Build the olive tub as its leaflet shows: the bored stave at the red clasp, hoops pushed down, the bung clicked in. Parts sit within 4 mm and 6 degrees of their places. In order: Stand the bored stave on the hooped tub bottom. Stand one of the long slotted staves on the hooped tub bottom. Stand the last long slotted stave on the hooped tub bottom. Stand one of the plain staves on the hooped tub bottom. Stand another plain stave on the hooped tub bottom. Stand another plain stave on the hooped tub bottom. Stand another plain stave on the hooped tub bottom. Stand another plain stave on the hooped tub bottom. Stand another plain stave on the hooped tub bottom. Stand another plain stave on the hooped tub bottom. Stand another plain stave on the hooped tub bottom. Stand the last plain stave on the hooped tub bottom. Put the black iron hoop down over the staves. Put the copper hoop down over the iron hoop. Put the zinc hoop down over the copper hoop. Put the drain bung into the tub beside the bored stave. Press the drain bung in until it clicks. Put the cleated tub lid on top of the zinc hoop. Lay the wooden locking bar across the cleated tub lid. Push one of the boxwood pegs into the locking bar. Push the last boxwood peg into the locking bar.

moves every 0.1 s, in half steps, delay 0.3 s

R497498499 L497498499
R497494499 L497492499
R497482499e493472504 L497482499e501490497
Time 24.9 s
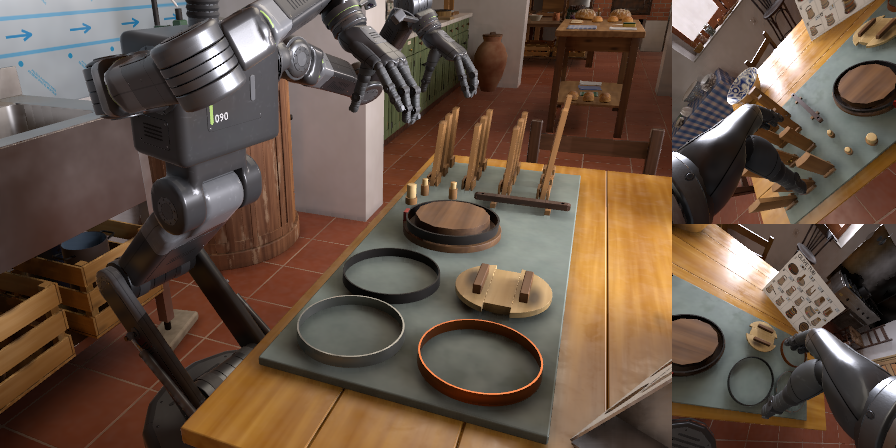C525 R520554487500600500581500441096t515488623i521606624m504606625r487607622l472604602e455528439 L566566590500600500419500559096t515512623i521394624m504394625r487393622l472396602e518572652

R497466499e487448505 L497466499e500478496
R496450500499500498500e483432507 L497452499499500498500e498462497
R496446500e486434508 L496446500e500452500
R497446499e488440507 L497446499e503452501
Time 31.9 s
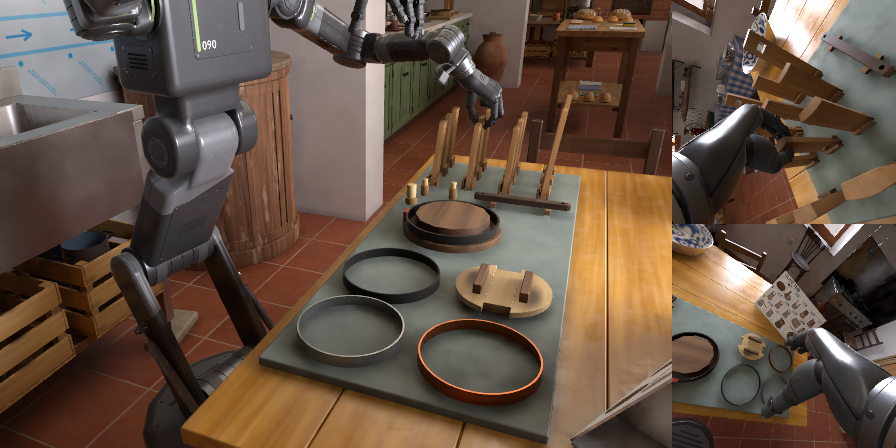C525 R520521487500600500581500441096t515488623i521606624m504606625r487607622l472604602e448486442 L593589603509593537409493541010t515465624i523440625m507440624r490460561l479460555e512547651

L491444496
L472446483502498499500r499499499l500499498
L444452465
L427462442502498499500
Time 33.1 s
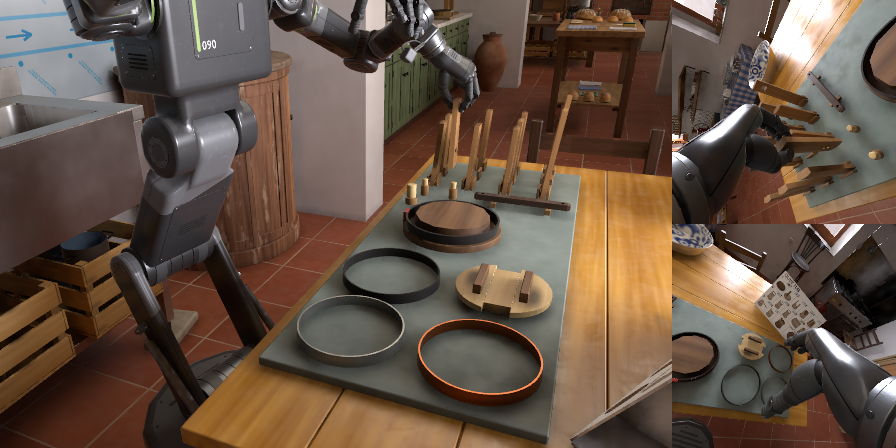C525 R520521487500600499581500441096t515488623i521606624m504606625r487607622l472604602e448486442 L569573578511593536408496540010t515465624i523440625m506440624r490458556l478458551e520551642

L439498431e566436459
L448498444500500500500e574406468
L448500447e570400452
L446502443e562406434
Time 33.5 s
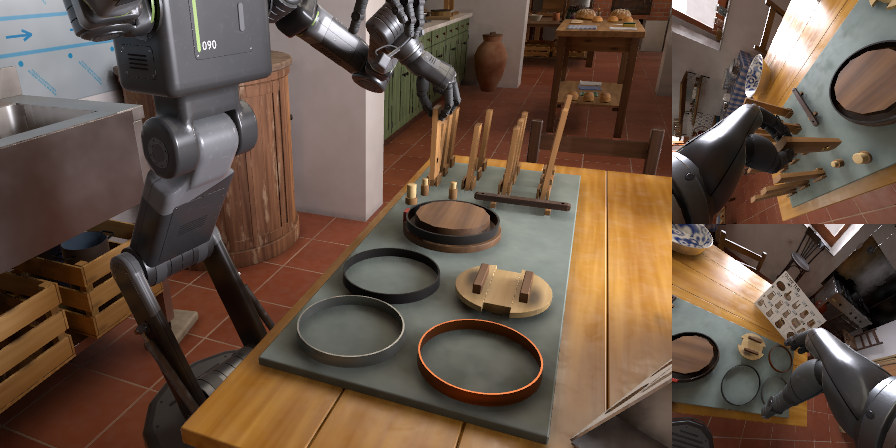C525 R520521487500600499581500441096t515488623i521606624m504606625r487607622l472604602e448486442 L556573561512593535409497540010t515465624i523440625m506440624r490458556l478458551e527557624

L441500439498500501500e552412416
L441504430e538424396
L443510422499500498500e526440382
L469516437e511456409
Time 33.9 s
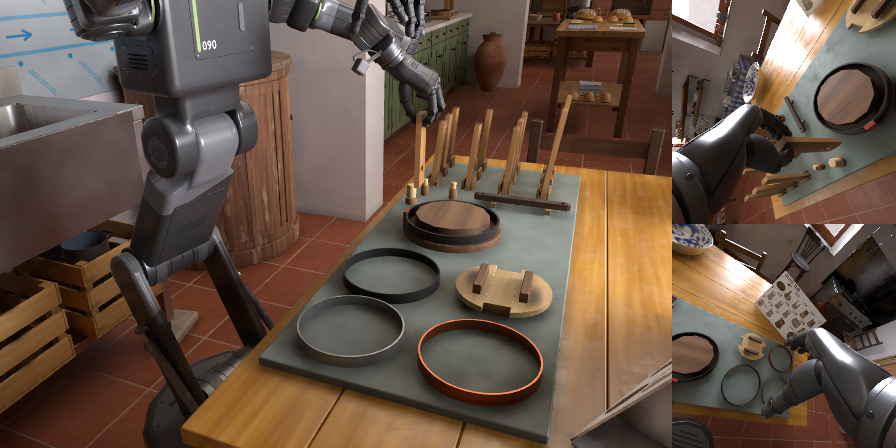C525 R520521487500600499581500441096t515488623i521606624m504606625r487607622l472604602e448486442 L544573547514593535409498541010t515465624i523440625m506440624r490458556l478458551e541538614

L503520460e503472457
L515514482e501480486
Le501490497
hold
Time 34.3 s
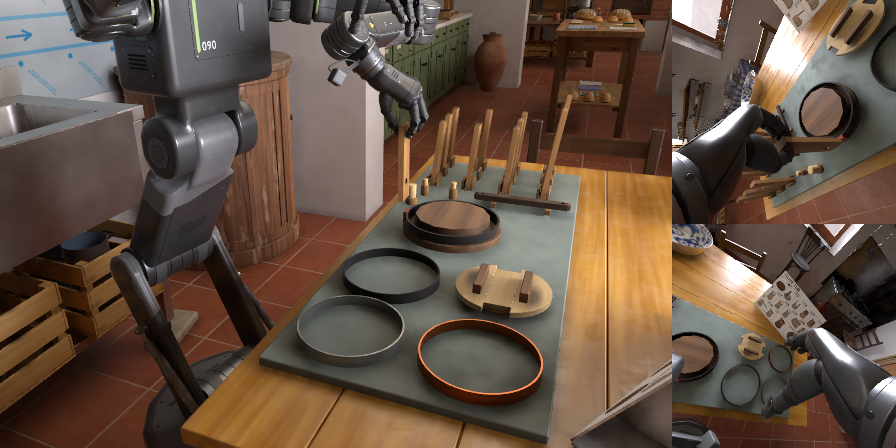C525 R520521487500600499581500441096t515488623i521606624m504606625r487607622l472604602e448486442 L535575534515593535409499541010t515465624i524440625m506440624r490458556l478458551e547525592

hold
L509504495500498500500e501490497
L520512491500496500500e502482495
L520510491498496497500e502486495
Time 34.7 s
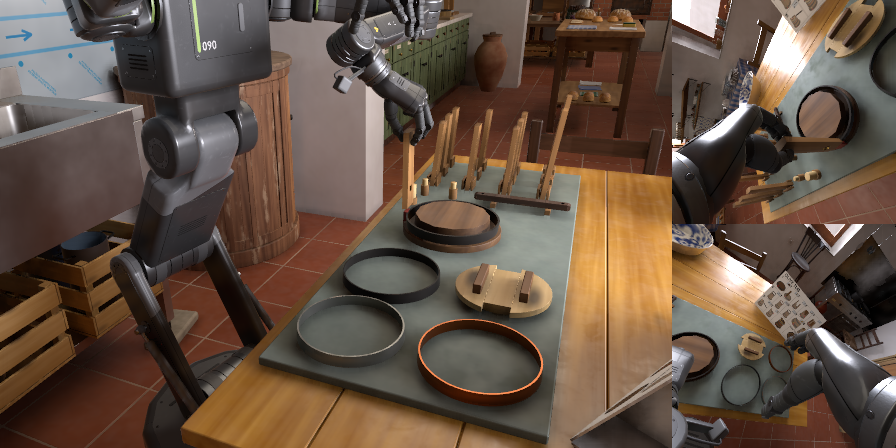C525 R520521487500600499581500441096t515488623i521606624m504606625r487607622l472604602e448486442 L537578531514593535409499541010t515465624i524440625m506440624r490458556l478458551e547523591

L515502494496498493500
L509502495
L505508497501500502500
L505516497505500509500
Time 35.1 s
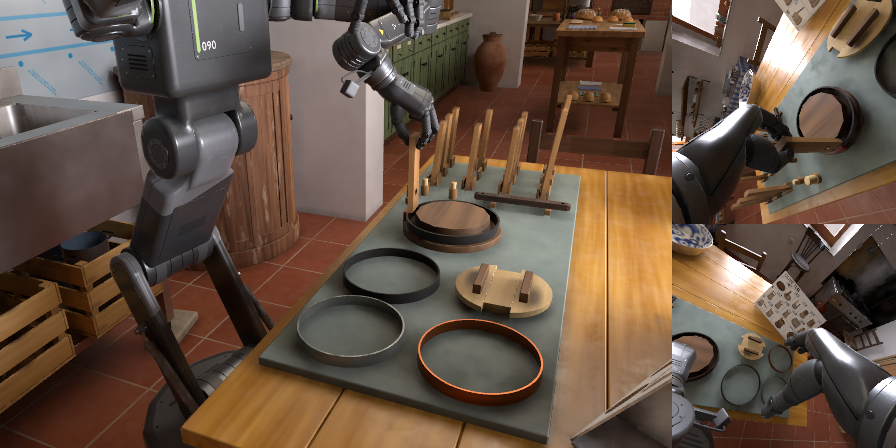C525 R520521487500600500581500441096t515488623i521606624m504606625r487607622l472604602e448486442 L540580529514593535408499539010t515465624i524440625m506440624r490458556l478458551e548520590

L509518495505500513500
L507520496504500511500
L502518499
L497512499
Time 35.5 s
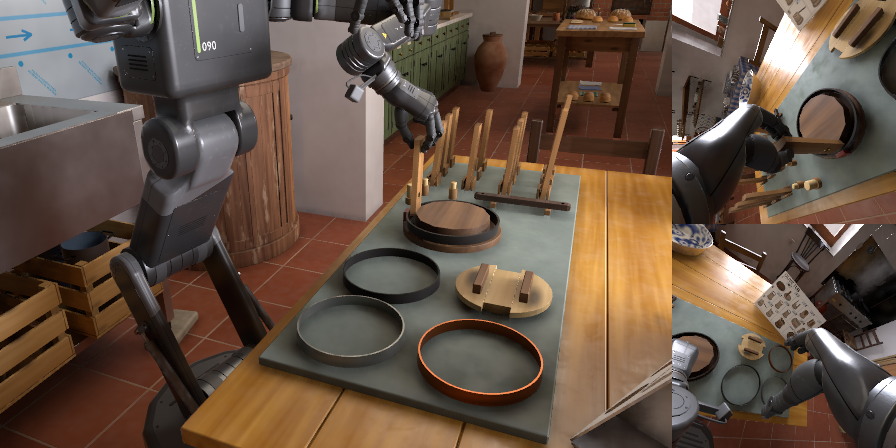C525 R520521487500600500581500441096t515488623i521606624m504606625r487607622l472604602e448486442 L542581528514593535408500539010t515464624i523440625m506440624r490458556l478458551e548521590

hold
hold
hold
L498500501t501492497i499504499m500505498r500499500
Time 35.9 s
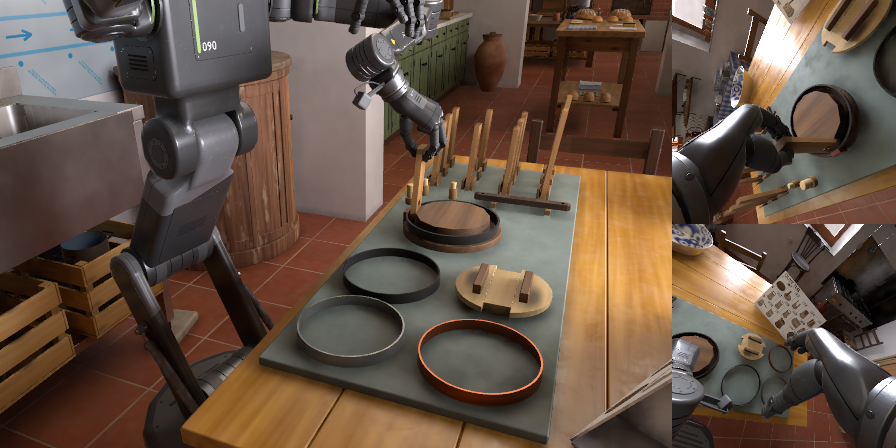C525 R520521487500600500581500441096t515488623i521606624m504606625r487607622l472604602e448486442 L543586528508593537408493538010t515464624i523440625m506440624r490458556l478458551e548523591

Lt500497499i500501499m500502499
Lt500501500i500499500m500499500r500501500
Lt500501500i500499500m500498500r500501500
Lt500502500i500498500m500498500
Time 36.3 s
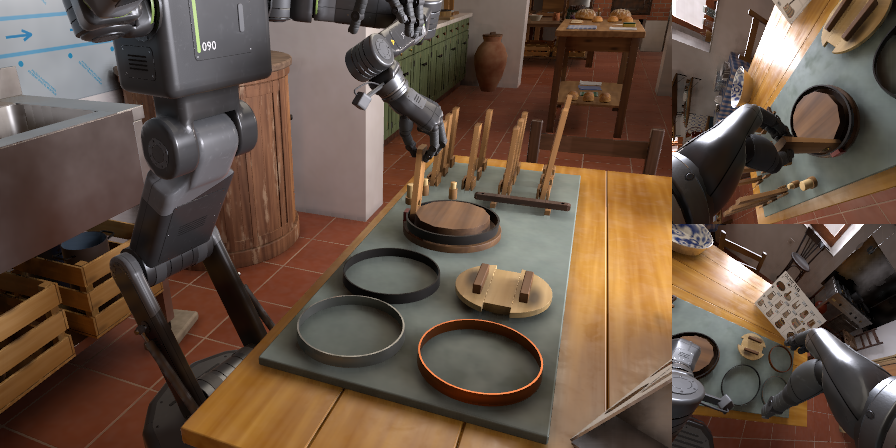C525 R520521487500600500581500441096t515488623i521606624m504606625r487607622l472604602e448486442 L543586528509593537408493539010t515465624i523440625m506440624r490457556l478458551e548523591

Lt500502500i500497500m500497500
Lt500507500i500494500m500494500r500500501l500501501
Lt501508500i500494500r500502503l501503503
Lm500496501r500501506l500501504
Li500497501m500498501r500501504l500501503
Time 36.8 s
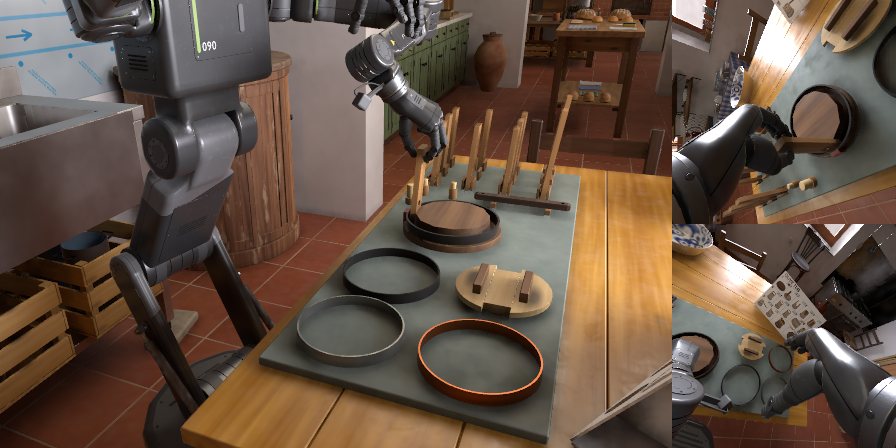C525 R520521487500600500581500441096t515488623i521606624m504606625r487607622l472604602e448486442 L543586528509593537408493539016t514468624i523437625m506437624r490458556l478458551e548523591

Lr500500503l500500506
Lm500499500r500500502
L497494499
L497480499t500501501r500500502
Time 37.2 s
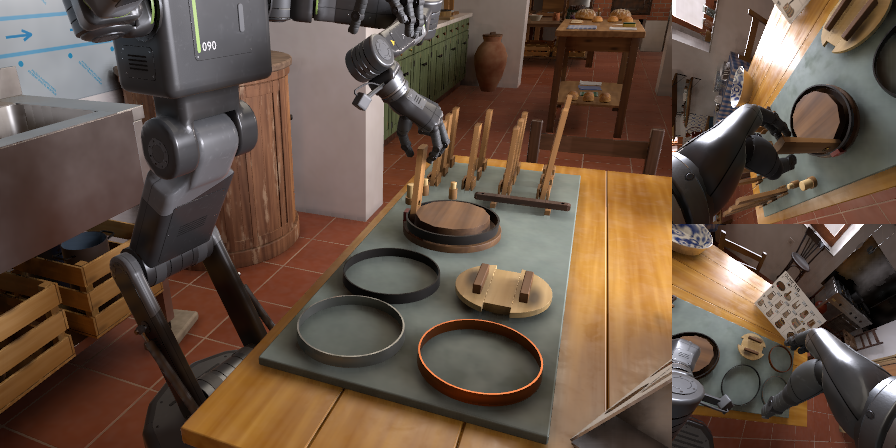C525 R520521487500600500581500441096t515488623i521606624m504606625r487607622l472604602e448486442 L543586528509593537408493539029t515475624i523431625m506431625r490460561l478460555e548523591

L497464499r500500502
L498452501r500500502
L498444501r500500502
L497444499e503466501
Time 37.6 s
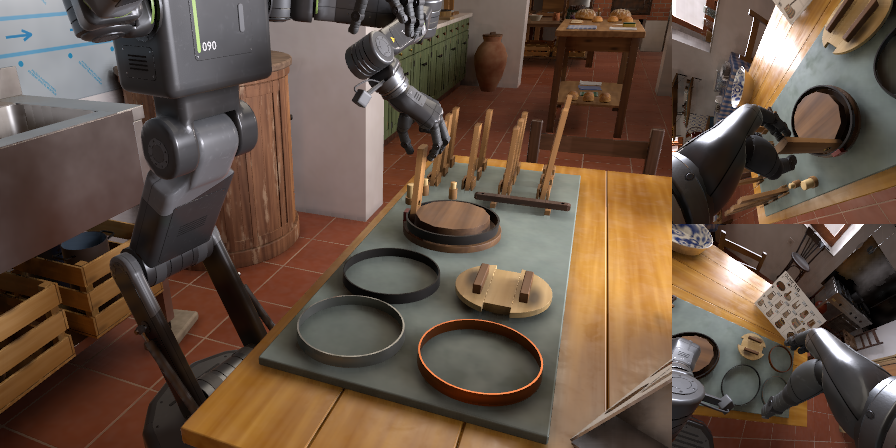C525 R520521487500600500581500441096t515488623i521606624m504606625r487607622l472604602e448486442 L543584528509593537408493539030t515476624i523431626m506431625r490460563l478461559e548522591

L497452499503500501500e503460496
L497472499e502472495
hold
hold
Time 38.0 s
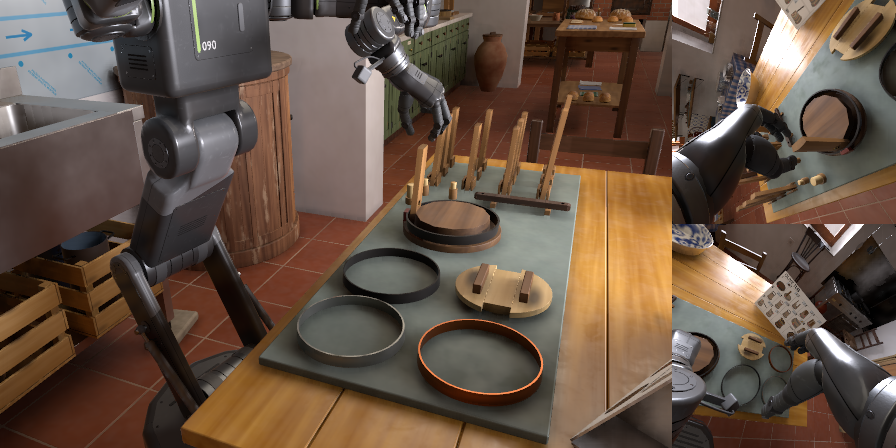C525 R520521487500600500581500441096t515488623i521606624m504606625r487607622l472604602e448486442 L543573528509593537408493539030t515476625i523431626m506431625r490460566l478461559e548517591

L498494501
hold
hold
B501503499
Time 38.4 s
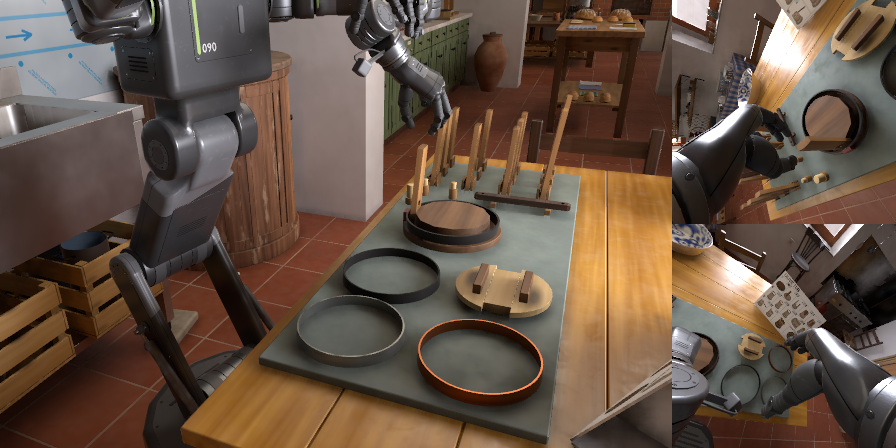C525 R520521487500600500581500441096t515488623i521606624m504606625r487607622l472604602e448487442 L543571528508592538408492539030t515476625i523431626m506431625r490460566l478461559e548514591

B506510498
B512521495
R506500503501500502500 B519532493
B524542490
R511500508 L510502506498500501500 B529550489
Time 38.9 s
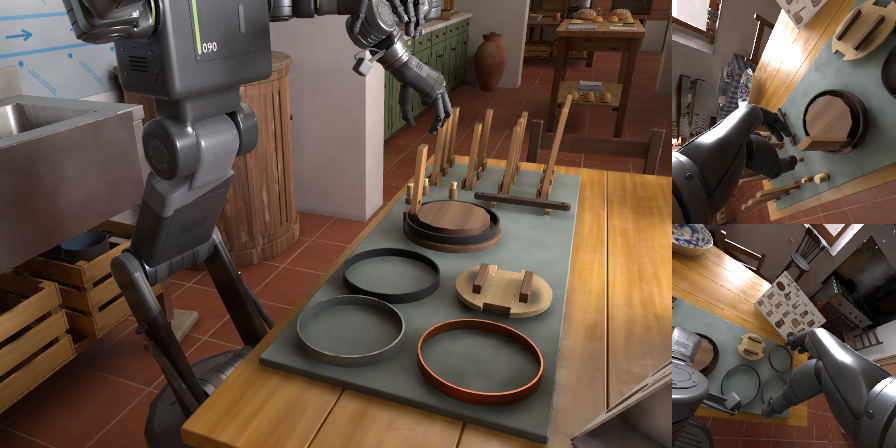C525 R520521487501600500581499441096t515488623i521606624m504606625r487607622l472604602e450487443 L544571528509592538408493539030t515476625i523431626m506431625r490460566l478461559e550513591

B531554488
L497498499 B534557487
B534558487
B533556487
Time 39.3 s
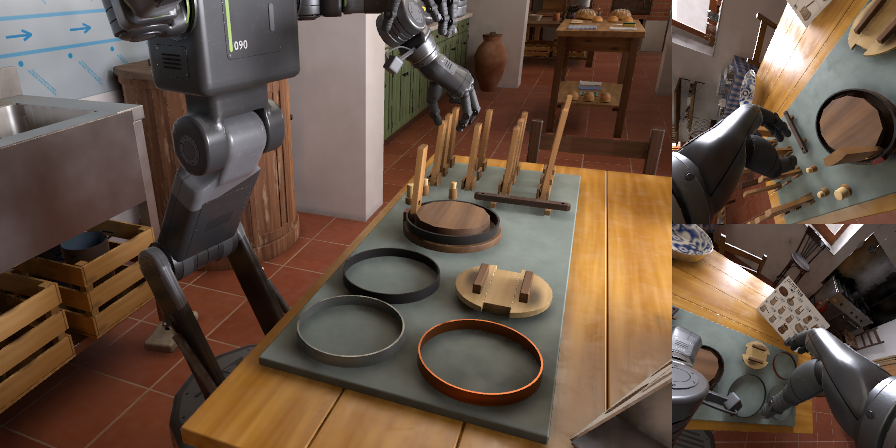C525 R537521492500600500579500439096t515488623i521606624m504606625r487607622l472604602e464487450 L561571533509592537409493541030t515476625i523431626m506431625r490460566l478461559e568513596

B529551488
B525544490
B521537492
B515527494
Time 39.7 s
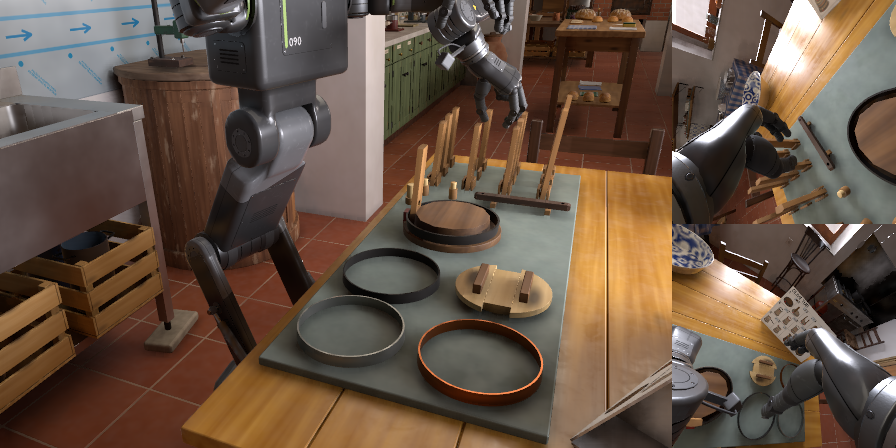C525 R561521499500600500577500436096t515488623i521606624m504606625r487607622l472604602e486487460 L586571539511592537411493545030t515476625i523431626m506431625r490460566l478461559e595513601

B508514497
L492496498
hold
hold
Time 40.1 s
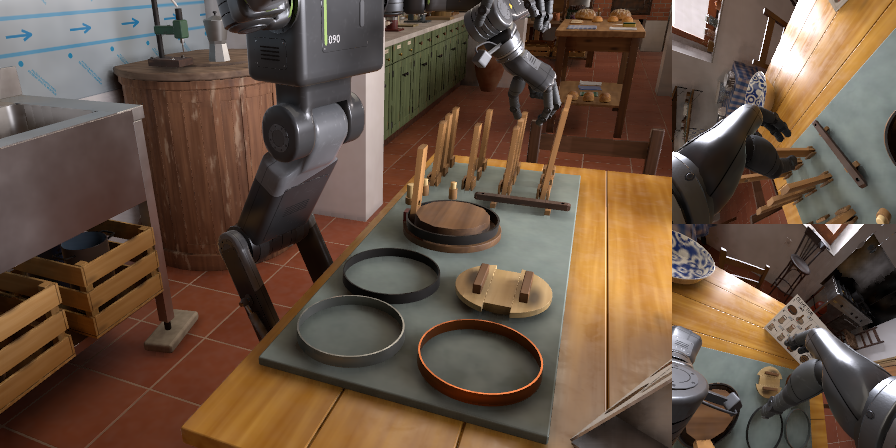C525 R576521504499600500575500434096t515488623i521606624m504606625r487607622l472604602e499487465 L603571543511592536412492547030t515476625i523431626m506431625r490460566l478461559e613513604

hold
hold
hold
hold
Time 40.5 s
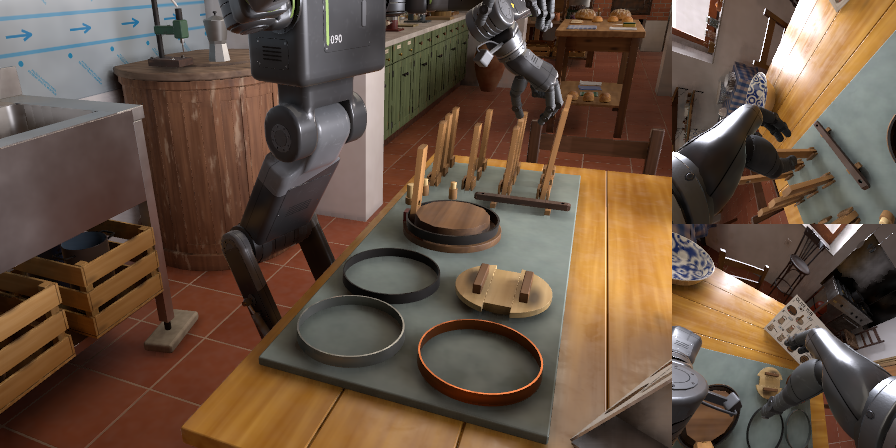C525 R575521503500600500575500434096t515488623i521606624m504606625r487607622l472604602e501487466 L602571542512592536412493547030t515476625i523431626m506431625r490460566l478461559e614513604

hold
hold
R480504488500496500500 L498496501501506502500
R465514474500492500500 L501494502501514502500
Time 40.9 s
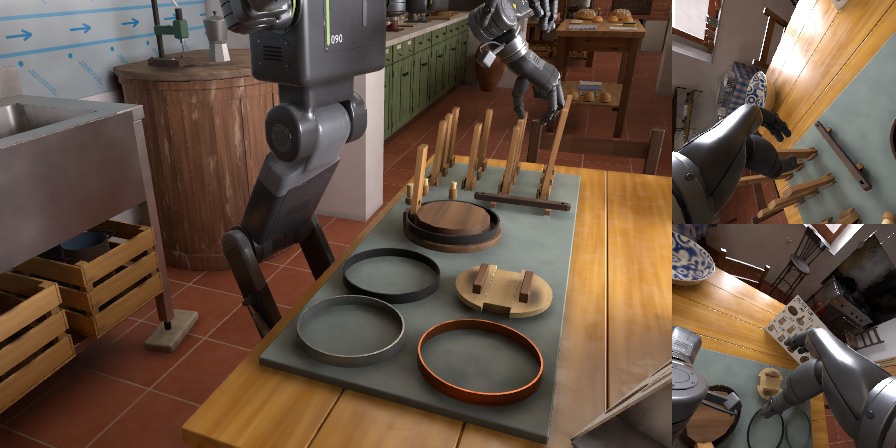C525 R577521504499600500575501434096t515488623i521606624m504606625r487607622l472604602e501487466 L604571543511592536412493547030t515476625i523431626m506431625r490460566l478461559e614514605

R446526457502488499500 L504490503500524504500
R430532445502486499500 L505490504501532506500
R419538437501482502500 L506490506500536509500
R418540438501482502500 L507490508500536509500
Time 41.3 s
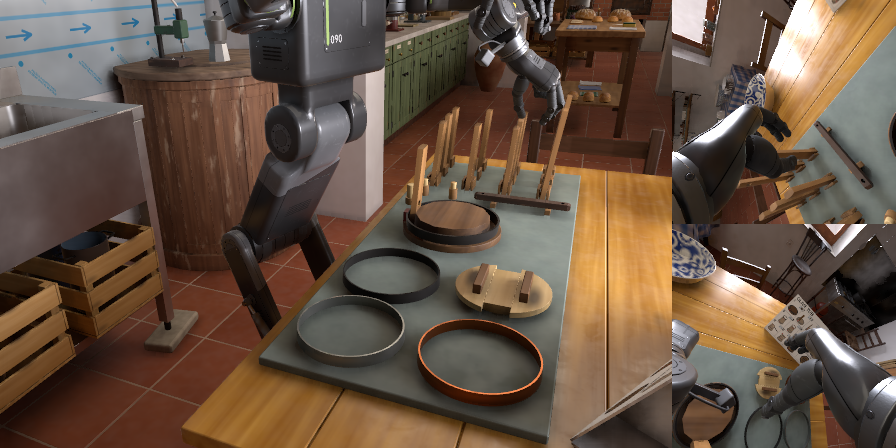C525 R574523501499600500577500436096t515488623i521606624m504606625r487607622l472604602e498488463 L604571543512592536414492551030t515476625i523431626m506431625r490460566l478461559e615513606

R418542438500482500500 L510490510500538509500
R418544438502482499500 L510490510500538509500
R418544438500482500500 L510490510500538509500
R416544439501482502500 L510490510500536509500
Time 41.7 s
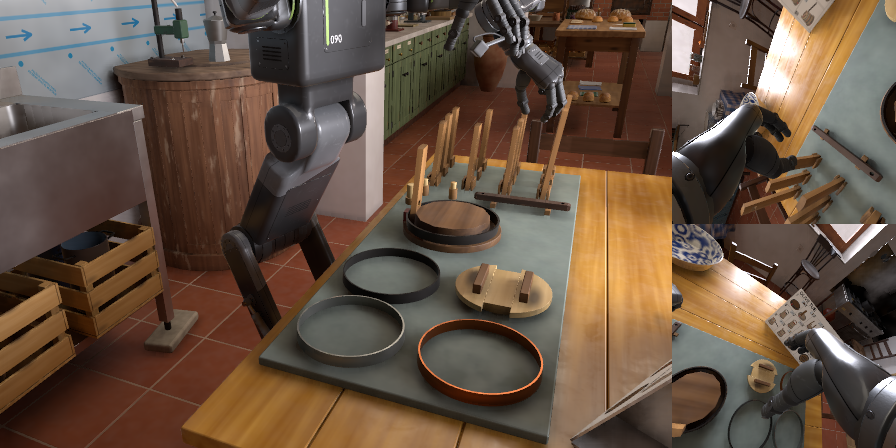C525 R561529491499600501583501444096t515488623i521606624m504606625r487607622l472604602e477496453 L606569543515593534427487567030t515476625i523431626m506431625r490460566l478461559e615512616

R417542441500482500500 L510490510500536509500e492490543
R418542443500482500500 L509490511500536509500
R416544444500482500500 L509492511502538508500
R414542445500482500500 L510492513502538508500
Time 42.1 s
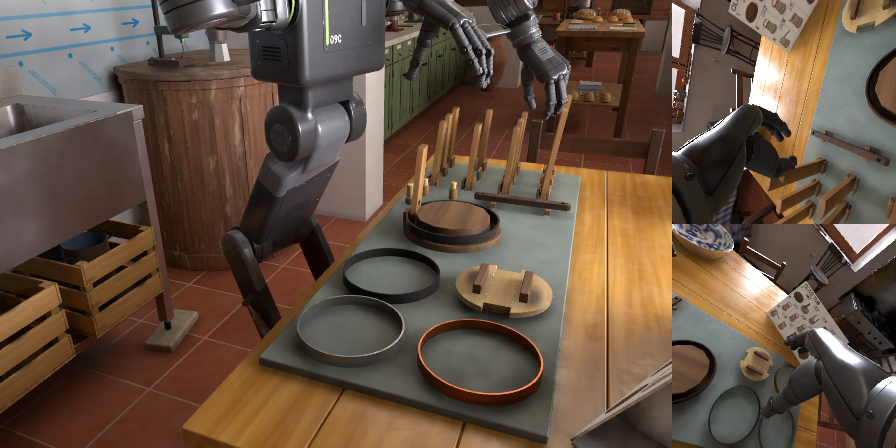C525 R544539477500600501589501455096t515488623i521606624m504606625r487607622l472604602e450506450 L608568545518594530449483584030t515476625i523431626m506431625r490460566l478461559e614511627

R418542447499484498500 L510492513500538509500
R423540451497484499500 L511492512500536509500
R437532462497488499500 L511492512500536509500
R454522471500490500500 L511492512500538509500
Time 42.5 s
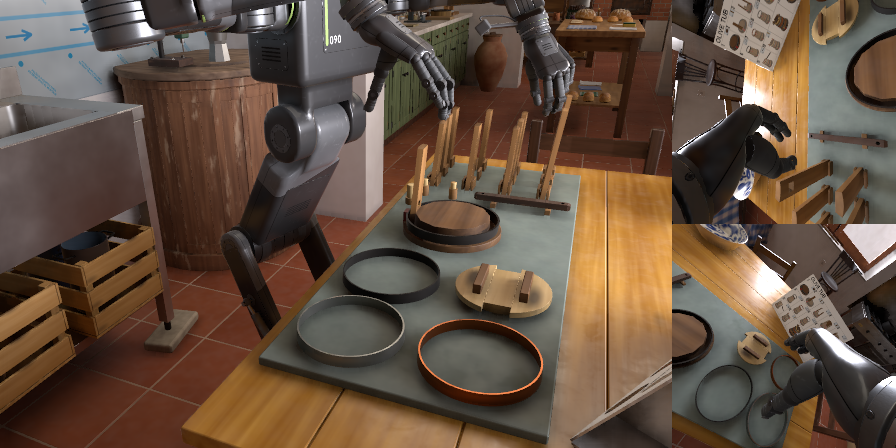C525 R525549464499600501595501469096t515488623i521606624m504606625r487607622l472604602e425512457 L610566547520594526478479595030t515476625i523431626m506431625r490460566l478461559e613510635

R478512485 L511492512500538509500
L511494512500538509500
L511494512499538507500
L510494513499538507500e496494505
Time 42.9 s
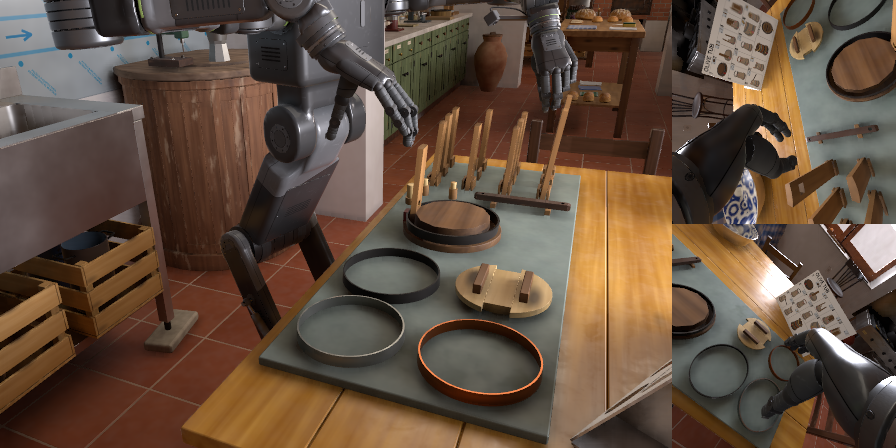C525 R511556455501600500598500478096t515488623i521606624m504606625r487607622l472604602e410512466 L612565549521596520505478597030t515476625i523431626m506431625r490460566l478461559e611510640

L510492513500538509500e499496503
L510492513500538509500
L510494513502536508500
L510494513502536508500
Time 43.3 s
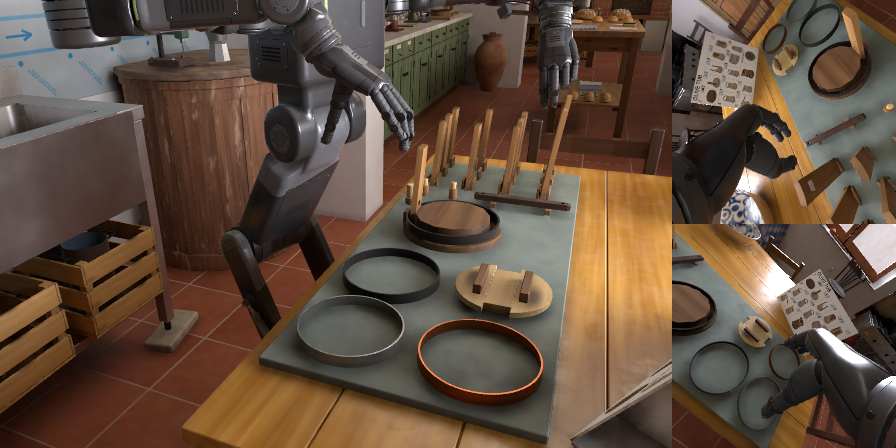C525 R511557454500600500598500479096t515488623i521606624m504606625r487607622l472604602e409512466 L615564551520597515532479592030t515476625i523431626m506431625r490460566l478461559e610510643

L511494512500538509500
L511494512500538509500
L511494512499538507500
L510494513499538507500
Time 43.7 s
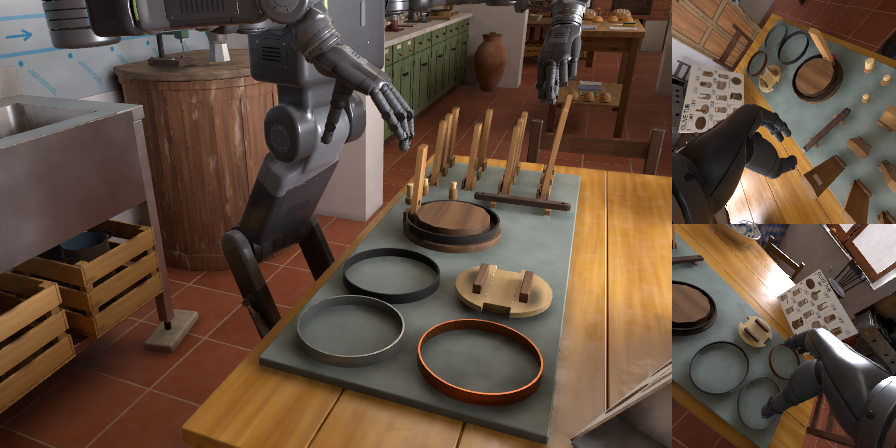C525 R511557454500600500598500479096t515488623i521606624m504606625r487607622l472604602e409512466 L616562554518598511554481582030t515476625i523431626m506431625r490460566l478461559e611511642

L510494513500538509500
L511494512500536509500
L511494512500536509500e506494474
L512494514502536508500
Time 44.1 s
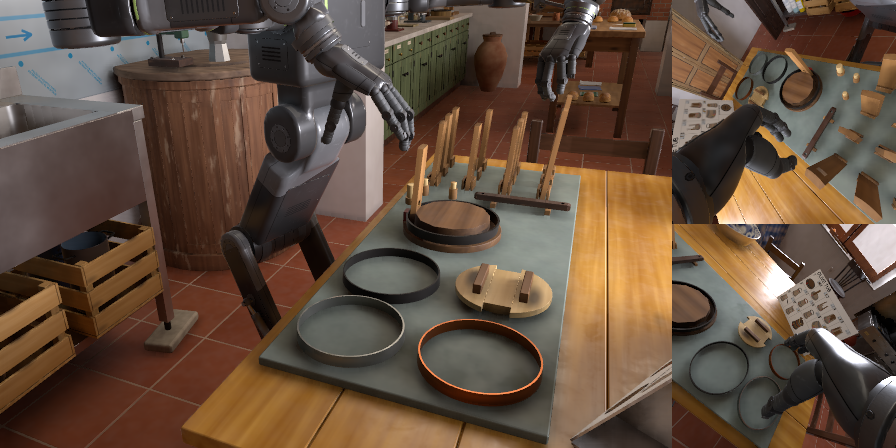C525 R511557454500600500598500479096t515488623i521606624m504606625r487607622l472604602e409512466 L619561556514599505578486561030t515476625i523431626m506431625r490460566l478461559e612512639

L511494512501536506500
L511496512500538509500
L510496513500538509500
L511496512500536509500
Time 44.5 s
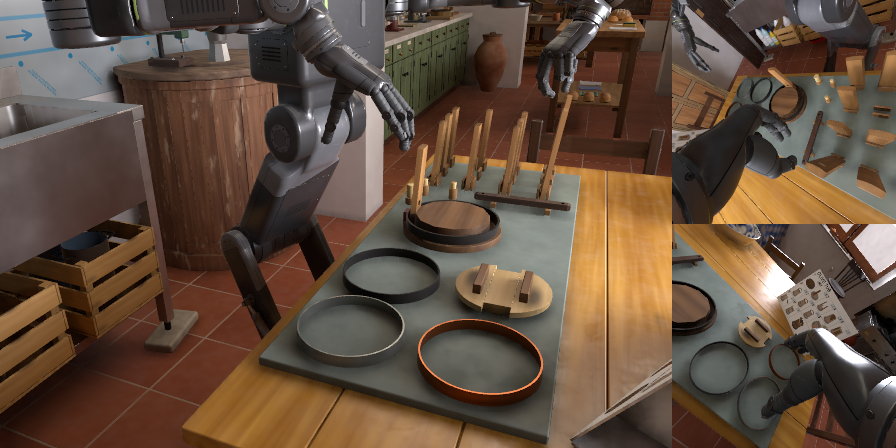C525 R511557454500600500598500479096t515488623i521606624m504606625r487607622l472604602e409512466 L621560558509600503592491539030t515476625i523431626m506431625r490460566l478461559e613512634

L511496512502536508500
L511498512502538508500
L511500512500538509500
L511502512500536509500e503494469
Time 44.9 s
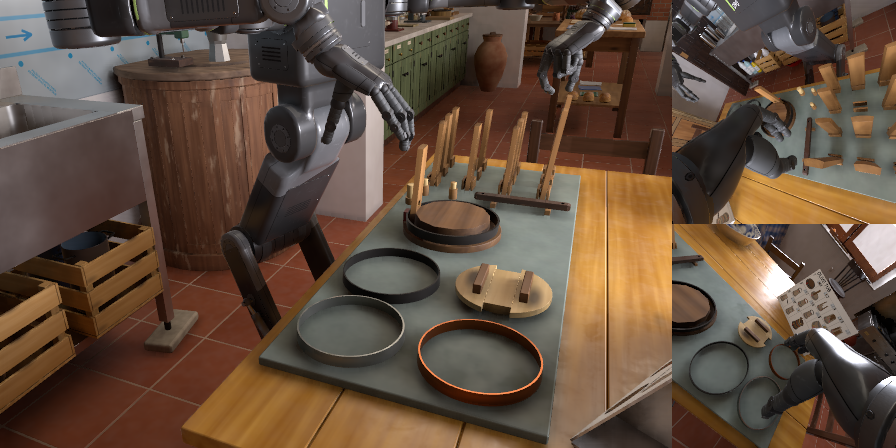C525 R511557454500600500598500479096t515488623i521606624m504606625r487607622l472604602e409512466 L623560561504600501599496516030t515476625i523431626m506431625r490460566l478461559e614513628

L511504512502536508500e501488470
L513508511502538508500e504482466
L512520509500536509500e499478462
L512530509500532509500e498476464
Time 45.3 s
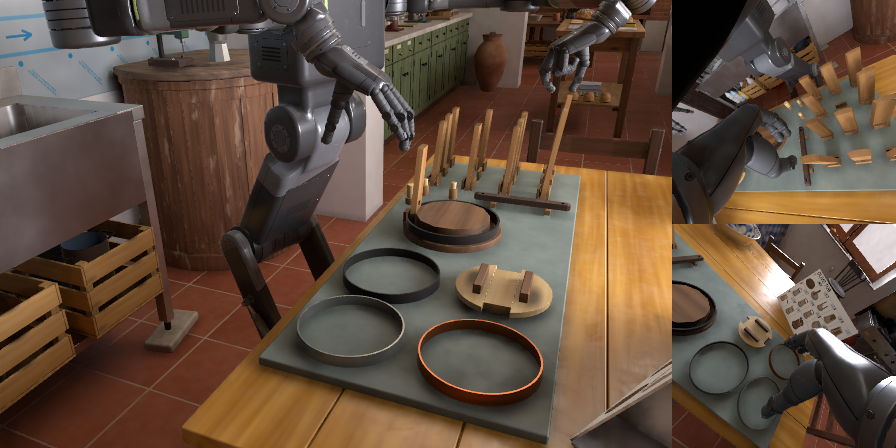C525 R511557454500600500598500479096t515488623i521606624m504606625r487607622l472604602e409512466 L625560563496600501599504486030t515476625i523431626m506431625r490460566l478461559e615513621

L507538508500522504500e501490472
L502540503e500504484
L499526503e501504493
Le501502497
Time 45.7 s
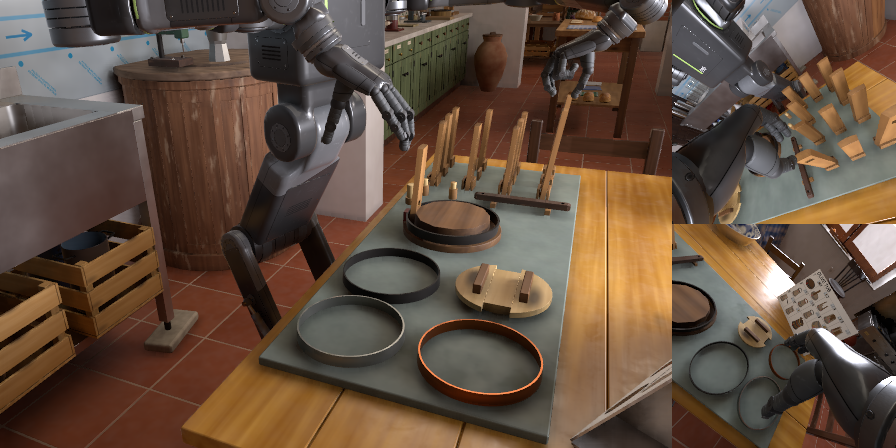C525 R511557454500600500598500479096t515488623i521606624m504606625r487607622l472604602e409512466 L628564565491599504592510462030t515476625i523431626m506431625r490460566l478461559e615509614

L499498503500500500500
hold
hold
hold
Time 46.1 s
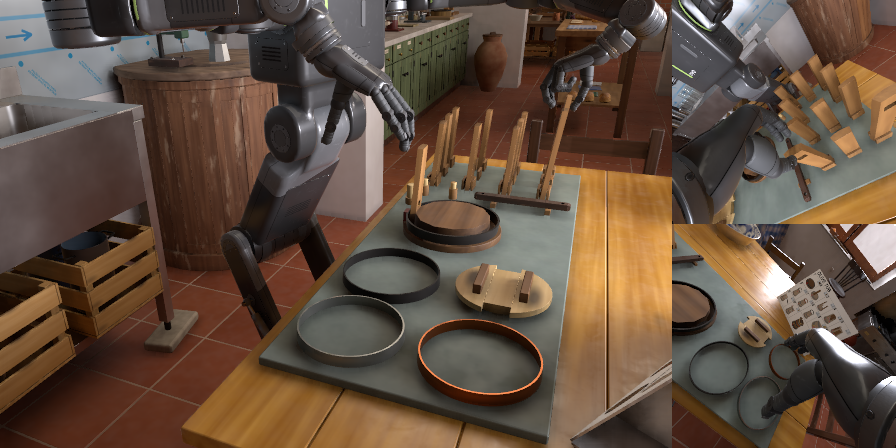C525 R511557454500600500598500479096t515488623i521606624m504606625r487607622l472604602e409512466 L628570565490599504590511458030t515476625i523431626m506431625r490460566l478461559e615509612

R499496503 L499500503
R498496505 L500500504
hold
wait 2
L503512501t500496500i500504500m500503500
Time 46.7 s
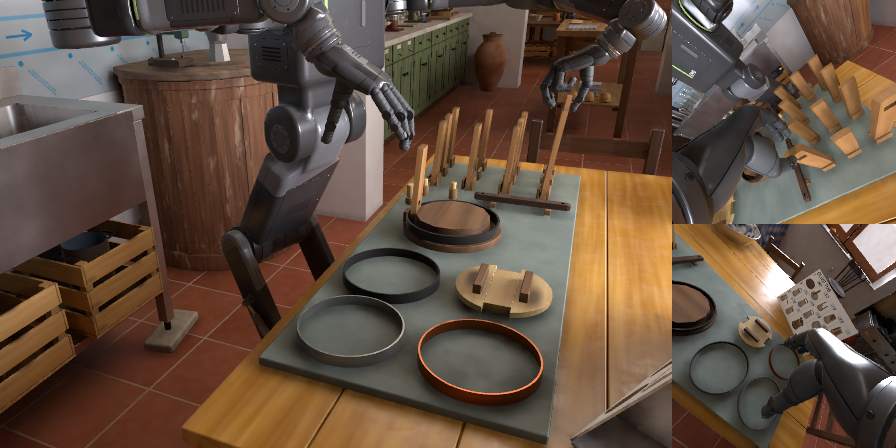C525 R511557454500600501598500479096t515488623i521606624m504606625r487607622l472604602e409512466 L628570565490599504590511458030t515476625i523431626m506431625r490460566l478461559e615509612

L504526500t500490500i500510500m500508500
L504532500499500498500t500488500i500512500m500512500
L503528501t500494498i500503499m500502499
L501516502t500498500i500503500m500501500
